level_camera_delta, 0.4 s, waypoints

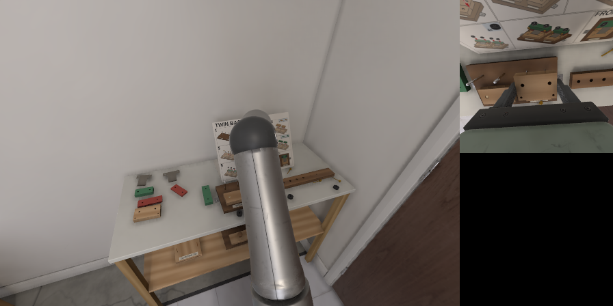R 131 579 644, 1 100 0, 95 0 30, 79. Base. Camera 677, 0 59 81, 100 0 0

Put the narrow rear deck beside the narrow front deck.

R500509500500500500489
